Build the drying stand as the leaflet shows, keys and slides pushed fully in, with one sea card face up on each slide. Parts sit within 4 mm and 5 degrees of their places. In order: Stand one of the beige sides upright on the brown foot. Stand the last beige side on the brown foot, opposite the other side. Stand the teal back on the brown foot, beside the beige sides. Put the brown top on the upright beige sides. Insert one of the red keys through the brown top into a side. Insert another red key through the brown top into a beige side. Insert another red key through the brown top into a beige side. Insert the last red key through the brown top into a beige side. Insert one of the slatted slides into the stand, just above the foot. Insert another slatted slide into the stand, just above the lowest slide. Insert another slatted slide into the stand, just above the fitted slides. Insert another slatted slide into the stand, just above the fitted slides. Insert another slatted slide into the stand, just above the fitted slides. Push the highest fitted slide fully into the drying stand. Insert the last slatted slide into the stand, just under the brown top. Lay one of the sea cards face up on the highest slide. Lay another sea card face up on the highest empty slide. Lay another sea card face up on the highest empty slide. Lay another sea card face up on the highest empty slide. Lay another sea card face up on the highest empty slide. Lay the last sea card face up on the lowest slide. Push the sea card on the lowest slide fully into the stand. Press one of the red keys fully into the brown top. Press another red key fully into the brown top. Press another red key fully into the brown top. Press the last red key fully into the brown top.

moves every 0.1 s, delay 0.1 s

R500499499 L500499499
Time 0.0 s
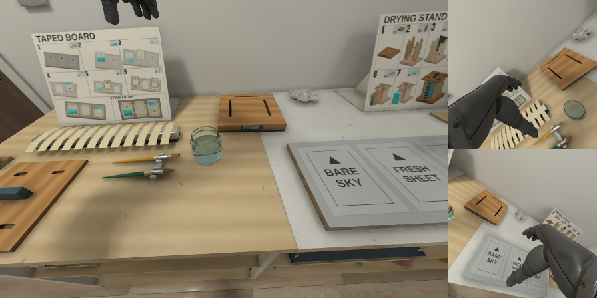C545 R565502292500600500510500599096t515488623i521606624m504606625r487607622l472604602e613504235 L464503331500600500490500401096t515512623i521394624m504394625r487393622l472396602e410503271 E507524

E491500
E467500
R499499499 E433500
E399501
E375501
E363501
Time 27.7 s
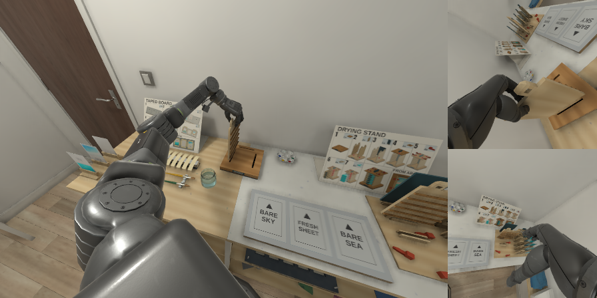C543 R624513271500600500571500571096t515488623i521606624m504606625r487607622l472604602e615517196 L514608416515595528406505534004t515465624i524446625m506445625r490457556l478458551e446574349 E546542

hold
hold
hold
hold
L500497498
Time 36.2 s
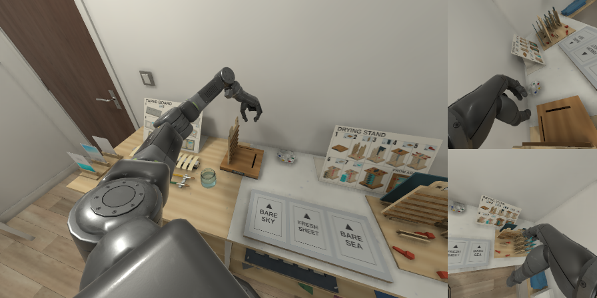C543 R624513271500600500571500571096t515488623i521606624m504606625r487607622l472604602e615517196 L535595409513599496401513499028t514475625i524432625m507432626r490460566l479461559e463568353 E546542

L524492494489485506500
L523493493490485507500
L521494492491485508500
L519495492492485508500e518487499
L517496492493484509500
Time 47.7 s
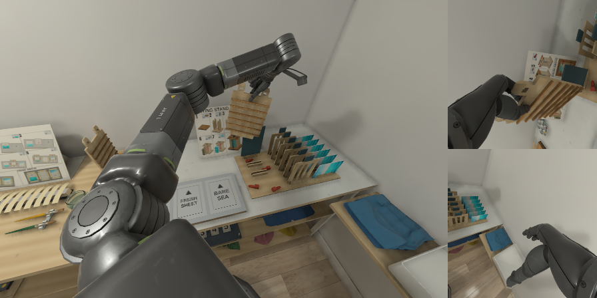C543 R624513271500600500571500571096t515488623i521606624m504606625r487607622l472604602e615517196 L528566406449585511469494405004t516464625i524444626m506446626r490458556l478459551e476542351 E546542

L451474488502520501500
L448482486502520500500
L446488486502519500500t500483494
L443494485503519499500
L442499485503520499500
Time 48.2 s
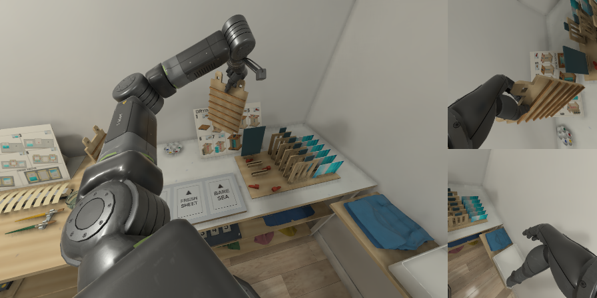C543 R624513271500600500571500571096t515488623i521606624m504606625r487607622l472604602e615517196 L502557401455583533438498421004t516464625i524444626m506446626r490458556l478459551e442544349 E546542

L442505486502520499500
L443510487501519498500
L443514489501518498500
L444517492501517498500e450525450
L446521496500517499500t499483494e461525453
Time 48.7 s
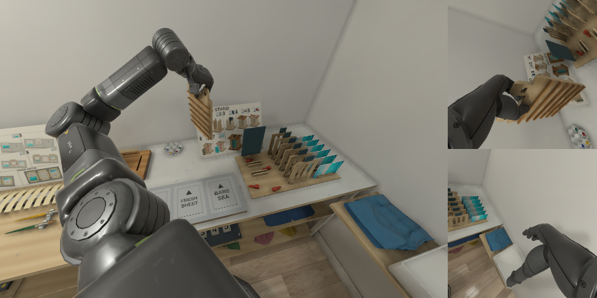C542 R625513271500600500571500571096t515488623i521606624m504606625r487607622l472604602e616517196 L473562395471582549415502447004t516464625i524444626m506446626r490458556l478459551e408556330 E546542

L447524500500516499500
L450526506499515500500
L452529512498514501500
L458526519497513502500
L464522524497510504500e502501504
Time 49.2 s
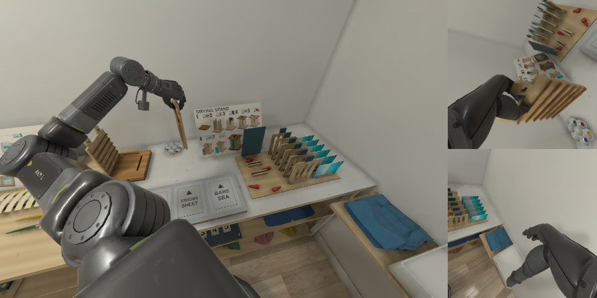C542 R625513271500600500571500571096t515488623i521606624m504606625r487607622l472604602e616518196 L448576399486584553404502471004t515464625i524444626m506445626r490458556l478459551e394566310 E546542

L476516524497507504500e506499511
L486509519498504504500e507497513
L494502510499502503500
hold
L501497499500500500500
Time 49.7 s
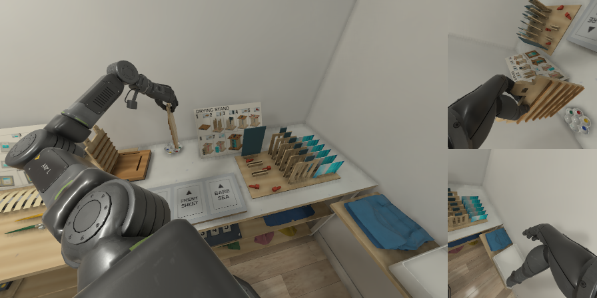C543 R625513271500600500571500571096t515488623i521606624m504606625r487607622l472604602e616517196 L438582408487585551402496481004t515464625i524444626m506445626r490457556l478459551e396565313 E546542

Lt498484495m500511494
hold
hold
hold
L502498499
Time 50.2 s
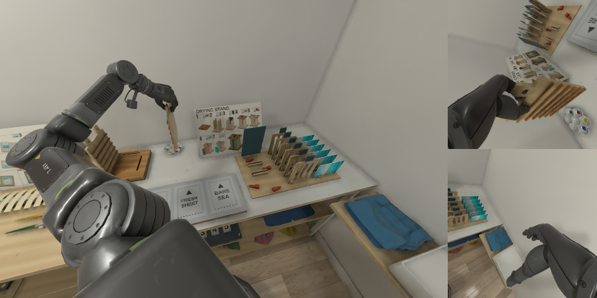C543 R625513271500600500571500571096t515488623i521606624m504606625r487607622l472604602e616517196 L438582408487585551402496481004t515464625i524445626m507446626r490457556l478459551e396565314 E546542

L503498499
hold
hold
hold
B501502505
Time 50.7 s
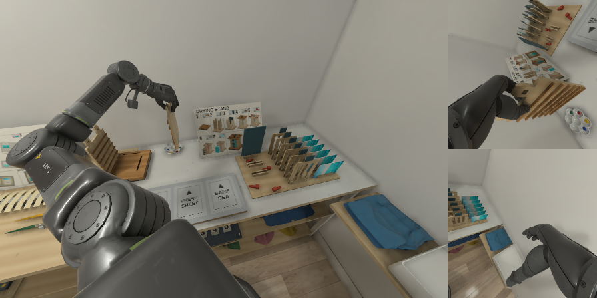C542 R625513271500600500571500571096t515488623i521606624m504606625r487607622l472604602e616517196 L438582408487585551402496481004t515464625i524445626m507446626r490457556l478459551e396565314 E546542

B504506518
B509513537
B512519552
Li499505498 B514523561
B514523560
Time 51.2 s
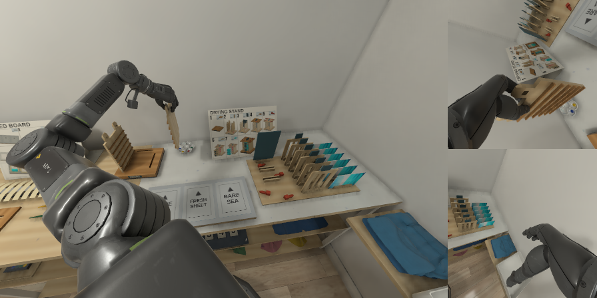C542 R624513271500600500571500571096t515488623i521606624m504606625r487607622l472604602e615517197 L438582408487585551402496481004t515465625i524445626m507446626r490457556l478459551e395565315 E546542

B513520553
B509514539
B504506520
hold
hold
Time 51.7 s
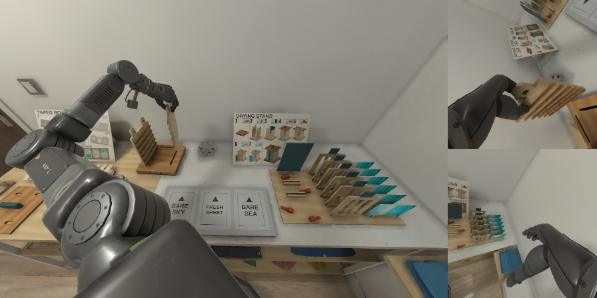C543 R625513270500600500571500570096t515488623i521606624m504606625r487607622l472604602e617518194 L439583407487585551402497481004t515465625i524445625m507446626r490457556l478459551e396565312 E546542

hold
hold
hold
hold
Lt500483494m498511494
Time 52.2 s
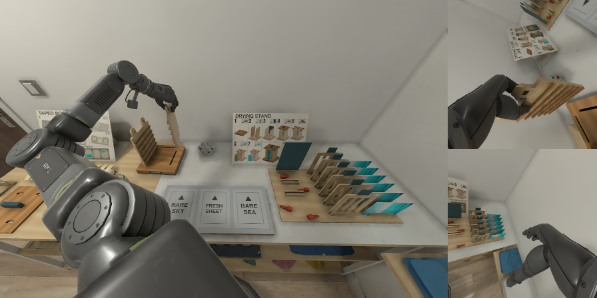C543 R624513271500600500571500571096t515488623i521606624m504606625r487607622l472604602e616517196 L438583408487585550402497481004t515465625i524445625m507446626r490457556l478459551e396565313 E546542

hold
hold
hold
hold
hold
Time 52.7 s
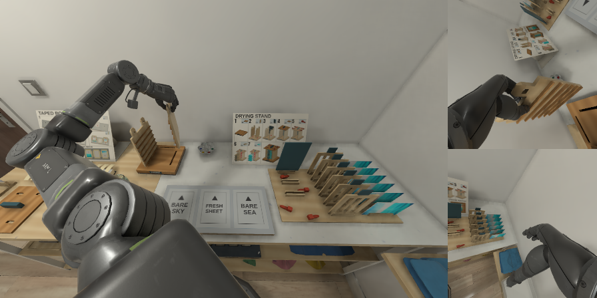C542 R625513271500600500571500571096t515488623i521606624m504606625r487607622l472604602e616517196 L438582408487585551402496481004t515464625i524444626m505446626r490457556l478459551e396565314 E546542

hold
hold
hold
hold
hold
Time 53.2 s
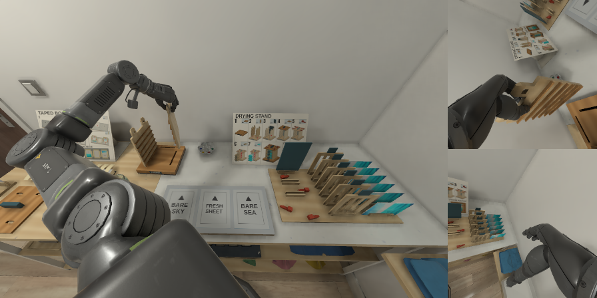C542 R625513271500600500571500571096t515488623i521606624m504606625r487607622l472604602e616517196 L438582408487585551402496481004t515464625i524444626m505446626r490457556l478459551e396565314 E546542

L497501500499503500500
L492506502497506500500
L483518503496509500500t498483494
L476529503496511500500
L474537499498512499500
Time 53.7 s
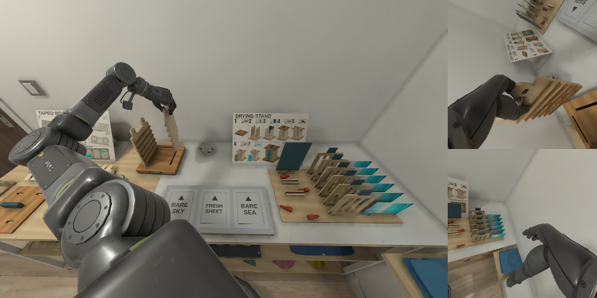C542 R625513271500600500571500571096t515488623i521606624m504606625r487607622l472604602e616517196 L433588409492587548401496490004t515464625i524444626m505446626r490457556l478459551e397564315 E546542

L478538494499512499500
L484531490500510499500
L489521490501508499500
L494516494
L498515497
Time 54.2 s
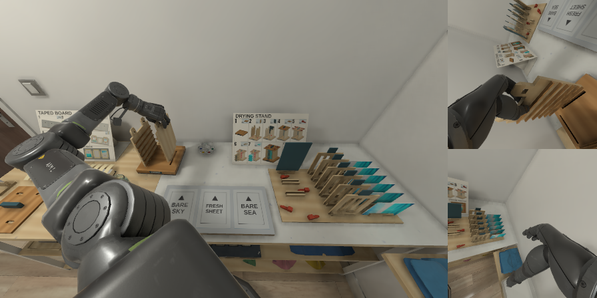C542 R625513271500600500571500571096t515488623i521606624m504606625r487607622l472604602e616517196 L424605406502588548400498508004t514464625i524444626m505446626r490457556l478459551e396567312 E546542

L501509499500500500500
hold
hold
L501498499
Lm501511494l501501502
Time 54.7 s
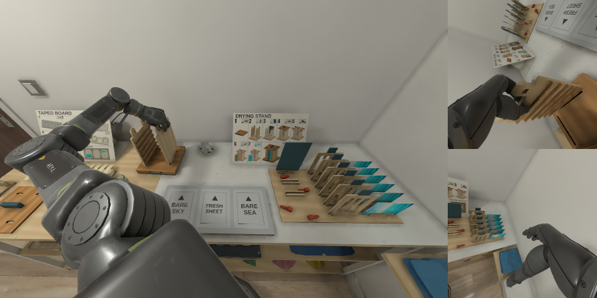C543 R625513271500600500571500571096t515488623i521606624m504606625r487607622l472604602e616517196 L424608406502588548400498508004t514464625i524444626m505446626r490457556l478459551e395567312 E546542

Lt499485495m501508496
hold
Ll501501501
hold
Ll501501501
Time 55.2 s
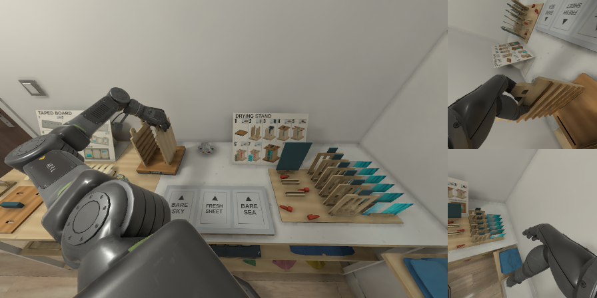C543 R625513271500600500571500571096t515488623i521606624m504606625r487607622l472604602e616517196 L424608406502588548400498508004t514464625i524445626m506445626r490457556l479460553e395568312 E546542

hold
hold
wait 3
L502499499500501500500
L502500499
L502500499
